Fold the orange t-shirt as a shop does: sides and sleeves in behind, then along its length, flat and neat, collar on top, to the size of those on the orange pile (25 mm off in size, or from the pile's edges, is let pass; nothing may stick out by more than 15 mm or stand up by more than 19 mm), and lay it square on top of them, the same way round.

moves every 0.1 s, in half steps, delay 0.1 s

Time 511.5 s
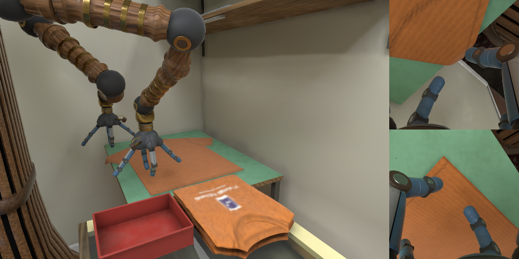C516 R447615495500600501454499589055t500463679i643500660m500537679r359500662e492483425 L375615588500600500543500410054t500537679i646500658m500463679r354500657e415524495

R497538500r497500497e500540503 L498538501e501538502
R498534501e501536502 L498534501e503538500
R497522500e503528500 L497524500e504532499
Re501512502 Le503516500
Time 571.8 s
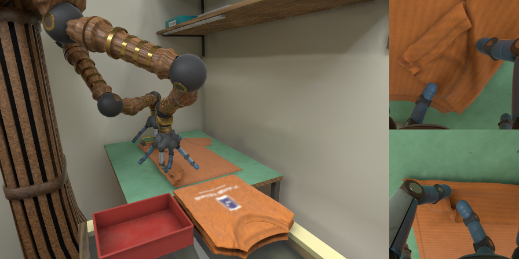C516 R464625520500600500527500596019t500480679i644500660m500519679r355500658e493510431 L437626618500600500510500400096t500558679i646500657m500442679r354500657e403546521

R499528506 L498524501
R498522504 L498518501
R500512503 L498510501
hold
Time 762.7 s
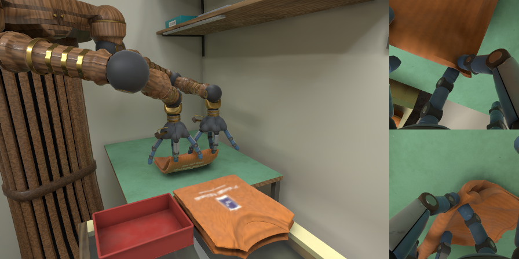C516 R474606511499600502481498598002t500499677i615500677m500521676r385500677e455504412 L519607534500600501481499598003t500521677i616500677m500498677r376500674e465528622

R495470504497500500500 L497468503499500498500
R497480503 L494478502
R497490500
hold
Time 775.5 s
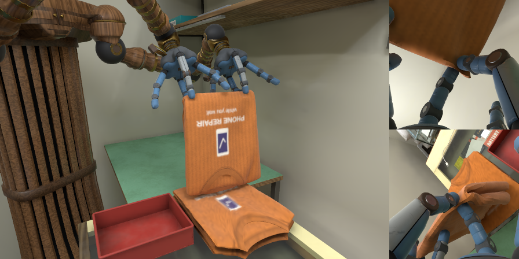C516 R496526440532570436493569572002t500499677i615500677m500520676r385500677e441439394 L541526462531569435493570571002t500519676i616500677m500497678r376500674e493517600

R496498498
hold
hold
hold
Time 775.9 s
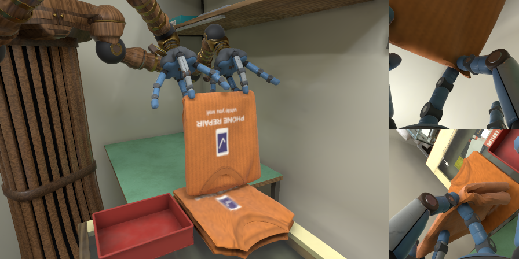C516 R496526440532570436493569572002t500499677i615500677m500520676r385500677e441439394 L541526462531569435493570571002t500519676i616500677m500497678r376500674e493517600

hold
hold
hold
hold
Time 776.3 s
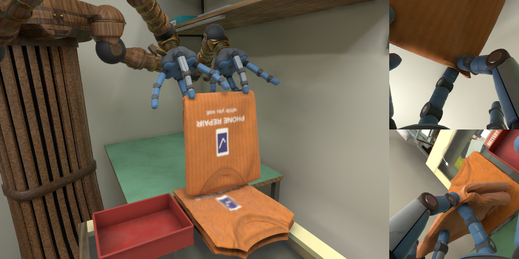C516 R496526440532570436493569572002t500499677i615500677m500520676r385500677e441439394 L541526462531569435493570571002t500519676i616500677m500497678r376500674e493517600

hold
R500498490 L501498489
R503498479 L503498479
R507498471 L506498472
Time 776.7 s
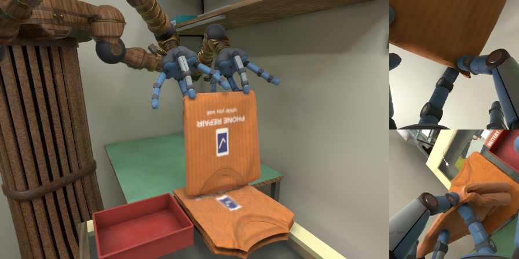C516 R497526438531570436493569572002t500499677i615500677m500520676r385500677e440439392 L542526460531569435493570571002t500519676i616500677m500497678r376500674e494517598

R507498471 L507496471
R507498471 L509496470
R507498471e493498488 L510498471
R510498468e493496488 L509498470
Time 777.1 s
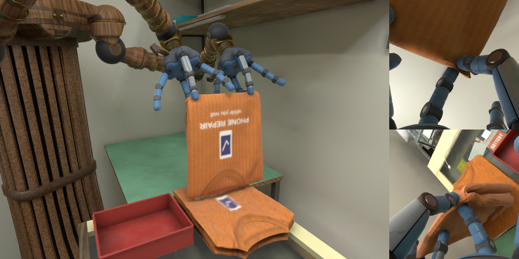C516 R499526432531570436493569572002t500499677i615500677m500520676r385500677e438439388 L545526453531570435493570571002t500519676i616500677m500497678r376500674e498516592

R510498465 L510496468
R510498465500500500500 L509496464
R511498463 L511498463
R509498461 L512498461
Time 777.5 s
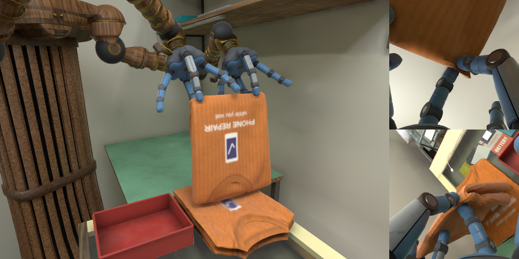C516 R503526424531570436493569572002t500499677i615500677m500520676r385500677e435438384 L548526446531570435493570571002t500519676i616500677m500497678r376500674e502514586

R511498460e494520471 L512496461e520490465
R512498461e496536464 L512496461e520488465
R512498461e495530468 L511498460
R513498459499500498500 L513498459
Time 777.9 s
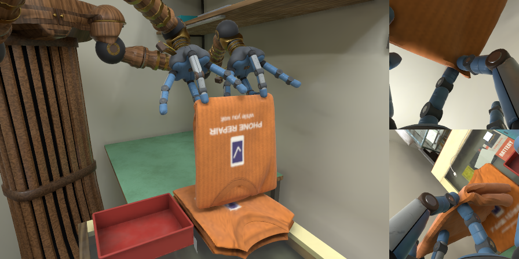C516 R506526416531570436492569572002t500499677i615500677m500520676r385500677e433443376 L551526437531570435493570571002t500519676i616500677m500497678r376500674e506512578

R513498459 L513496459
R513498459 L513496459
R514498457 L513496459
R513498456 L514498457
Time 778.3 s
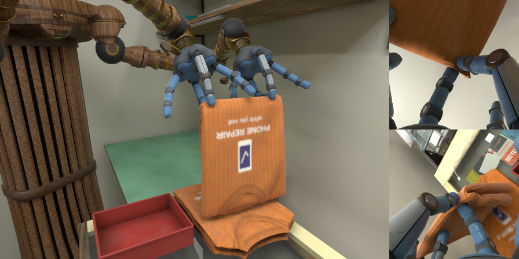C516 R510526407531570435493570571002t500499677i615500677m500520676r385500677e430443372 L555526428531570435493570571002t500519676i616500677m500497678r376500674e510511570

R513498456e488500482 L513498456
R513498456 L513498456
R514496457 L514498457
R514498457e491526474 L513498459e513488456
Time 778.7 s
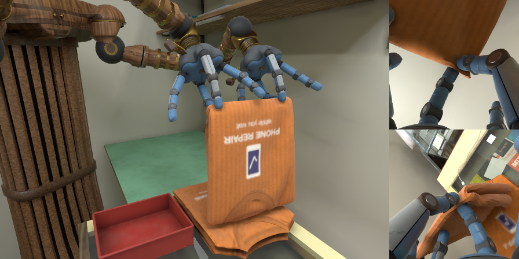C516 R514526396531570435493570571002t500499677i615500677m500520676r385500677e427443368 L559526417530570435493570571002t500519676i616500677m500497678r376500674e512509561

R513498456e493542467 L513496459
R511500457 L514496457
R513498456 L513498456
R513500459 L511500460
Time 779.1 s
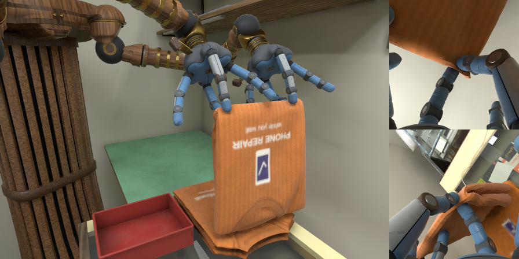C516 R517526388531570435493569572002t500499677i615500677m500520676r385500677e425448362 L563526409530570435493570571002t500519676i616500677m500497678r377500674e515507552

R512500461 L514498463
R512498464 L514498463
R512498464 L514500463
R514502463 L512502461
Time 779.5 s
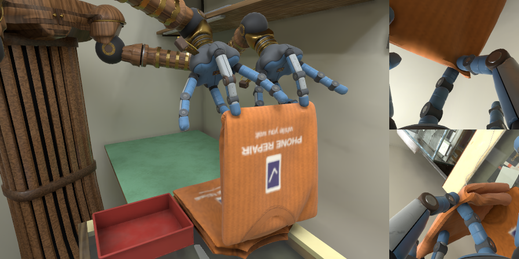C516 R522527379531570435493570571002t500499677i615500677m500520676r385500677e423449359 L567527400530570435493570571002t500519676i616500677m500497678r377500674e516506543

R514504460 L512502461e503492456
R514508463 L514506463e501494457
R512512467 L512510467e500500459
R507516476 L508516478e499506470
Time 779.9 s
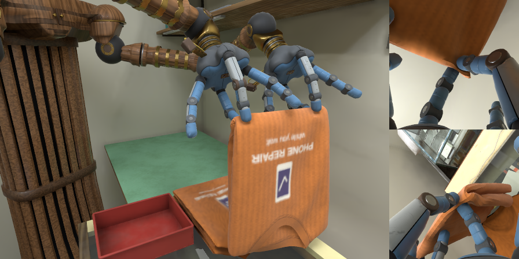C516 R525529371531570435493570571002t500499677i615500677m500520676r385500677e422451357 L570529392530570435493570571002t500519676i616500677m500497678r377500674e516505535

R501518489 L502518490
R497518500 L497518500
R495520507e512516505 L494520505
R492524512e514516507 L492524512
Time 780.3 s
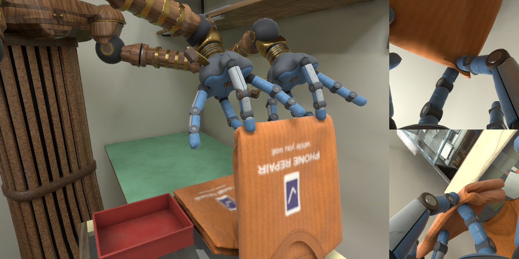C516 R525533370531570435493570571002t500499677i615500677m500520676r385500677e423454356 L571534392531569435493570571002t500519676i616500677m500497678r377500674e516507535

R490524513e512518505 L491524515
R492516509 L493514511
hold
L496498498
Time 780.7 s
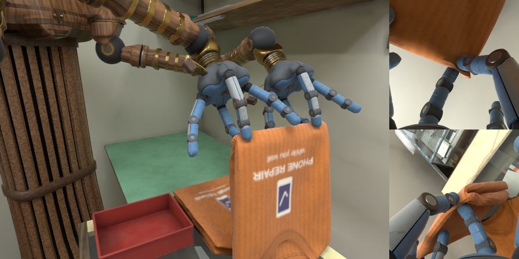C516 R525537372531569435493570571002t500499677i615500677m500520676r385500677e424456357 L570537394531569435493570571002t500519676i616500677m500497678r377500674e515510537

hold
hold
hold
hold
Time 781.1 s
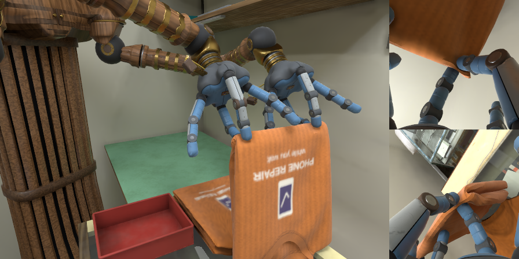C516 R524537372531570435493570571002t500499677i615500677m500520676r385500677e424456357 L570537394531569435493570571002t500519676i616500677m500497678r377500675e515510537

hold
hold
hold
hold
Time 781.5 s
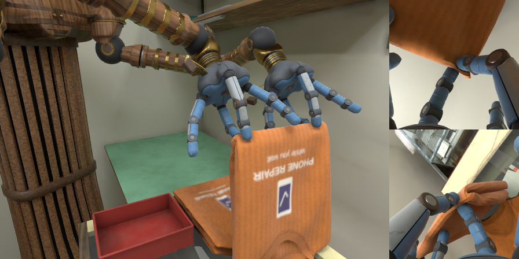C516 R524537372531570435493570571002t500499677i615500677m500520676r385500677e424456357 L570537394531569435493570571002t500519676i616500677m500497678r377500675e515510537

hold
hold
hold
hold
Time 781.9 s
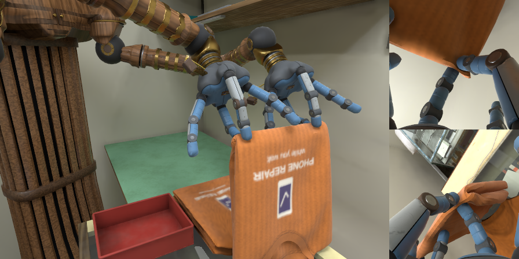C516 R524537372531570435493570571002t500499677i615500677m500520676r385500677e424456357 L570537394531569435493570571002t500519676i616500677m500497678r377500675e515510537

hold
hold
hold
hold
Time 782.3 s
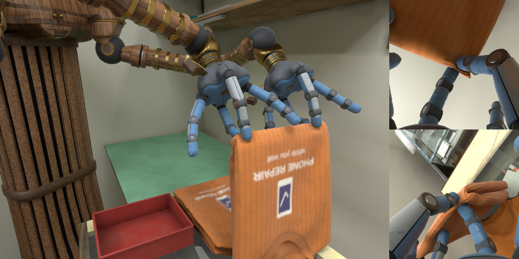C516 R524537372531570435493570571002t500499677i615500677m500520676r385500677e424456357 L570537394531569435493570571002t500519676i616500677m500497678r377500675e515510537

hold
hold
hold
hold
hold
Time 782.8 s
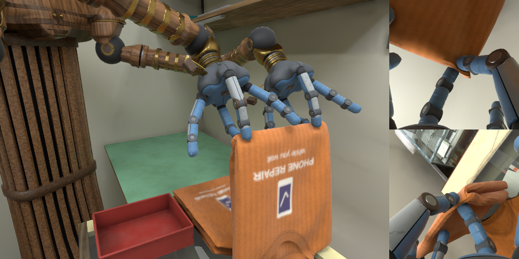C516 R524537372531570435493570571002t500499677i615500677m500520676r385500677e424456357 L570537394531569435493570571002t500519676i616500677m500497678r377500675e515510537

hold
hold
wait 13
R492500509 L492500509
R487504519 L487502519
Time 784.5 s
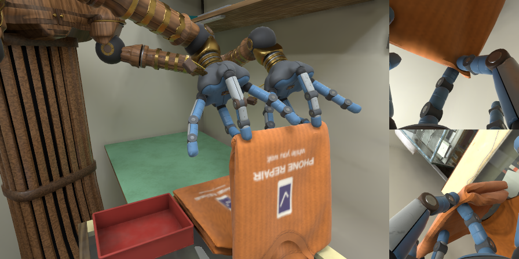C516 R524537373531570435493570571002t500499677i615500677m500520676r385500677e424456357 L569538394531569435493570571002t500519676i616500677m500497678r377500675e515510537

R485506526 L485506526
R486506527 L484506528
R486508527 L484508528
R485510526 L486510527
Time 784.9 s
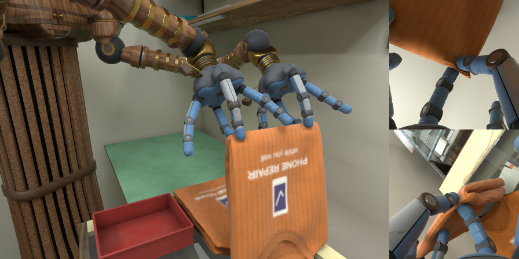C516 R522539379532569435493570571002t500499677i615500677m500520676r385500677e425457358 L567539400531569435493570571002t500519676i616500677m500497678r377500675e514513544

R485512526 L485512526
R483512527e515508511 L483514527e495510522
R482516528e516510513 L483516527
R483518527e515514511 L483518527
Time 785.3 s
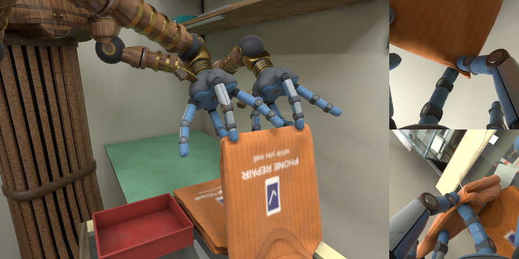C516 R518543385532569435493570571002t500499677i615500677m500520676r385500677e427458360 L564543407531569435493570571002t500519676i616500677m500497678r377500675e513516550

R483522527 L483520527
R483524527 L486522527
R483526527 L483526527
R485526526 L482528525
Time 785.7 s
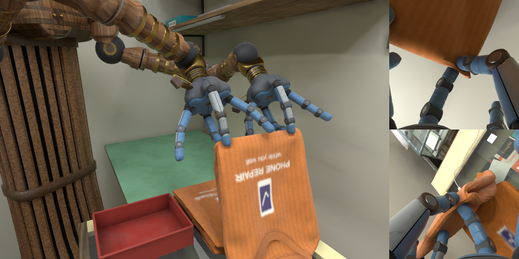C516 R516548390532569435493570571002t500499677i615500677m500520676r385500677e430461362 L561548412531569435493570571002t500519676i616500677m500497678r377500675e510521556

R483528527 L482528525
R482530528 L483530527
R482532528 L483530527e488518523
R483532527 L482530528
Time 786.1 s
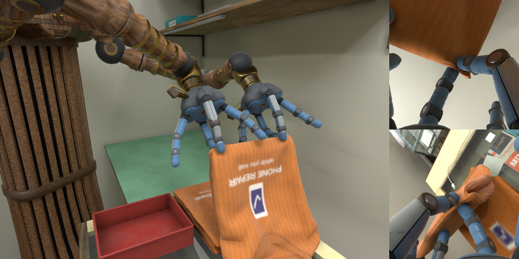C516 R513555397532569435493570571002t500499677i615500677m500520676r385500677e433466364 L558555418531569435493570571002t500519676i616500677m500497678r377500675e507526562

R482532528e518520519 L483530530
R483530530 L483530530
R481528531 L480530529
R480530529 L480530529
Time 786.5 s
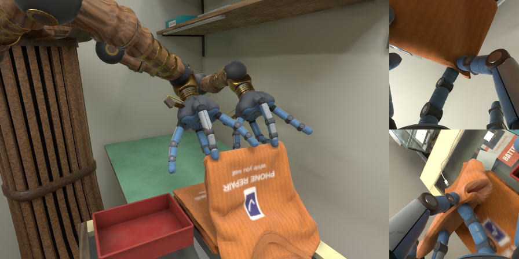C516 R510562403531569435493570571002t500499677i615500677m500520676r385500677e437470368 L555562425531569435493570571002t500519676i616500677m500497678r377500675e503532569

R480530529 L483530530
R483530530 L483530530
R481530531 L480530529
R481530531 L481530531e481516524
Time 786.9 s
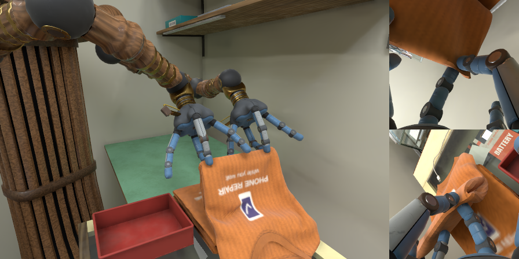C516 R506569410531569435493570571002t500499677i615500677m500520676r385500677e440476372 L551569431531569435493570571002t500519676i616500677m500497678r377500675e497537575

R480530529 L481530531e481514524
R480532529 L481530531
R483530530 L480530529
R483530530e515522524 L482528528
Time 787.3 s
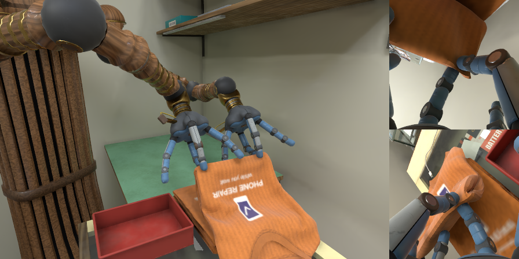C516 R503576417531569435493570571002t500499677i615500677m500520676r385500677e443482376 L548576438531569435493570571002t500519676i616500677m500497678r377500675e492542582

R483528530 L483528530
R482528528 L482528528501500502500
R482526528 L482526528
R482528528 L482528528e475508523
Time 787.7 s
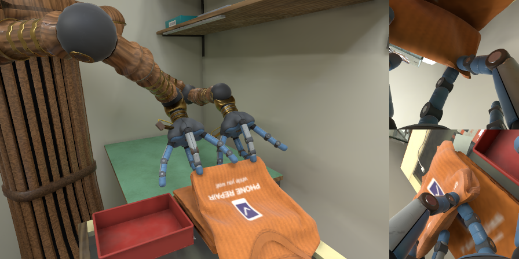C516 R499583424531569435493570571002t500499677i615500677m500520676r385500677e446487381 L544583445531569435493570571002t500519676i616500677m500497678r377500675e486546587

R483526530 L482526528
R482526528 L483526527
R482528525 L483526527
R483526527 L483524527
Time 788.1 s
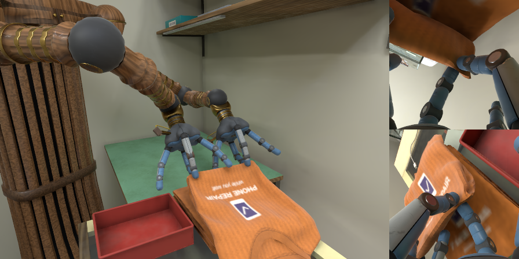C516 R496589429531569435493570571002t500499677i615500677m500520676r385500677e448492386 L541589451531569435493570571002t500519676i616500677m500497678r377500675e480549593

R483524527 L483524527
R485520526 L485522526
R483520524 L483520524
R483520524 L483520524
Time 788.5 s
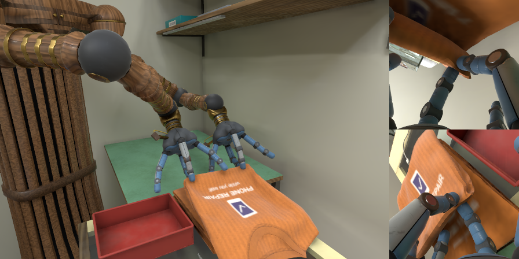C516 R493594435531569435493570571002t500499677i615500677m500520676r385500677e450497391 L539594456531569435493570571002t500519676i616500677m500497678r377500675e474551597

R483520524 L483520524
R483518524 L485516523
R487516521 L487516521
R487514521e506512523 L487514521
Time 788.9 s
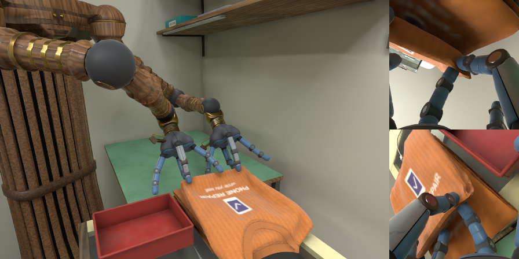C516 R491598440531569435493570571002t500499677i615500677m500520676r385500677e451502395 L536598462531569435493570571002t500519676i616500677m500497678r377500675e469552601

R487514519e506510523 L488514520
R488512517 L488512517
R490508510 L490506510
L494500502
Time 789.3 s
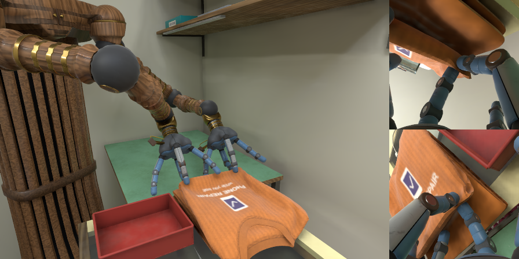C516 R489601444531569435493570571002t500499677i615500677m500520676r385500677e452504399 L534601465531570435493570571002t500519676i616500677m500497678r377500675e465553604

hold
hold
hold
hold
hold
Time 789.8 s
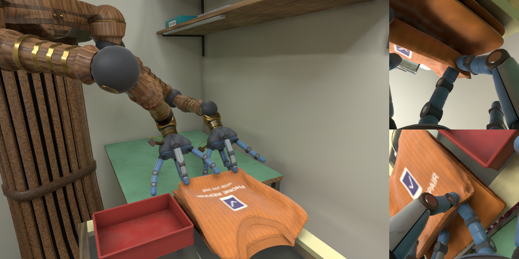C516 R489601444531569435493570571002t500499677i615500677m500520676r385500677e452504398 L534601465531570435492570571002t500519676i616500677m500497678r377500675e465553604

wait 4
R495500504 L495500504
R494502508 L494502508
R492504509 L492504509
R490504510 L490504510
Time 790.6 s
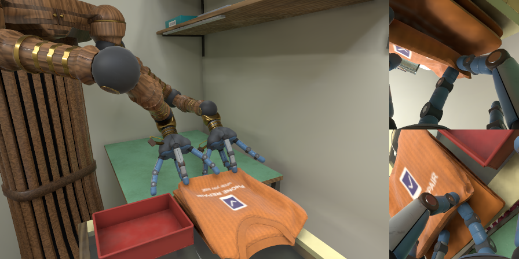C516 R488602445531569435493570571002t500499677i615500677m500520676r385500677e452504400 L534602466531570435492570571002t500519676i616500677m500497678r377500675e464553605

R489506512 L489504512
R489506512 L490506513
R490506513e505500519 L490506513
R490506513e508490522 L492504512
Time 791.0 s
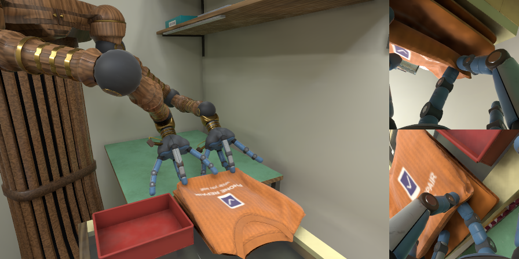C516 R487603447531569435493570571002t500499677i615500677m500520676r385500677e453506402 L532604469531570435492570571002t500519676i616500677m500497678r377500675e461553607

R492504512e508488522 L492504512
R492504512e508488522 L492504512
R493504511e507490521 L492504509
R494502508e502500509 L492502506
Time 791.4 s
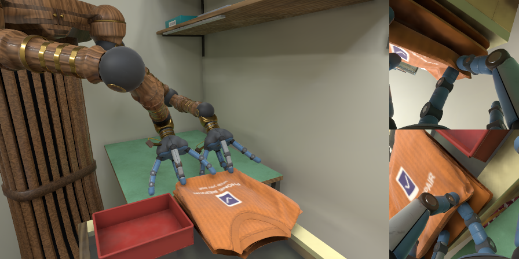C516 R485605450532569435493570571002t500499677i615500677m500520676r385500677e454503407 L531605472531570435493570571002t500519676i616500677m500497678r377500675e459553609

L494502505
R496500501
hold
hold
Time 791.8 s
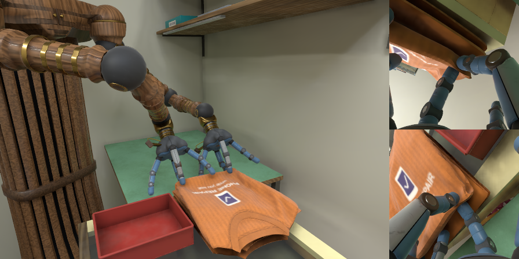C516 R485605451531569435493570571002t500499677i615500677m500520676r385500677e454504407 L530605473530570435492570571002t500519676i616499677m500497678r377500675e459552610

hold
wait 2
R496498501t500511493i501500500m500484492r499500500
R495498504t500501497i509500496m500491496r491500496
R495498504t500482503i517500491m500501501r483500491 Lt500491496m500518488
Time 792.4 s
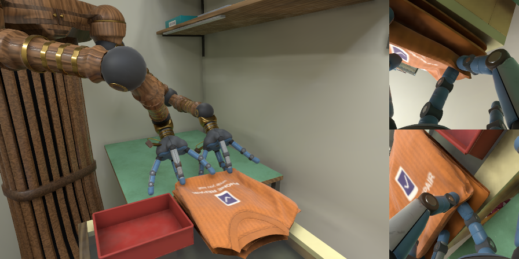C516 R485605452531569435493570571002t500497677i618500676m500520676r382500676e454504408 L530605473530570435492570571002t500519676i616499677m500497678r377500675e459552610

R495498504t500476502i523500485m500509503r477500486 Lt500489495m500520486
R494498505t500477502i520500486m500511504r479500485 Lt500489494
R494498505t500487500i514500489r488500490 Lm500521486
R494498505t500495500i508500494m500503501r494500495
